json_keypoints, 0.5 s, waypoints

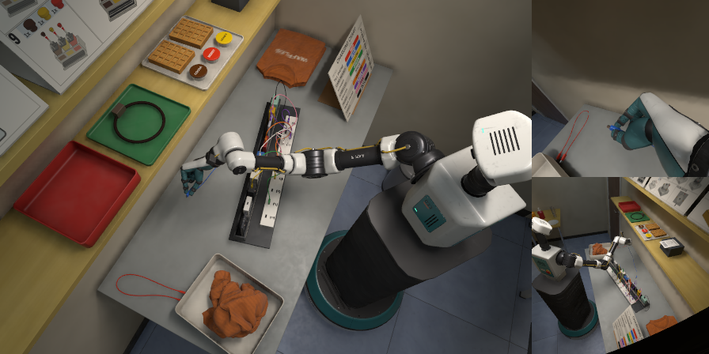R 673 -429 301, 48 47 -74, 70 -72 0, 0, tips 16 36 125, 16 53 126, 6 44 67, -10 42 59, -22 41 54. Base. Camera 655 105 1352, -21 -40 -89, -91 42 2
{"arm": {"points": [614.5, -486.0, 389.4, 665.5, -422.0, 301.1, 679.5, -436.4, 301.0], "thumb": [16.0, 35.7, 124.6], "index": [16.3, 53.2, 126.1], "middle": [6.2, 43.9, 66.8], "ring": [-9.9, 41.6, 59.0], "little": [-21.7, 40.7, 53.9]}, "base": [0.0, 0.0, 0.000]}

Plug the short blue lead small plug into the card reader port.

{"arm": {"points": [614.5, -486.0, 401.5, 665.5, -422.0, 313.1, 679.5, -436.4, 313.0], "thumb": [17.7, 43.3, 122.8], "index": [17.3, 46.3, 124.1], "middle": [6.3, 43.9, 66.1], "ring": [-10.0, 41.6, 58.9], "little": [-21.4, 40.7, 54.1]}, "base": [0.1, 0.0, 0.000]}
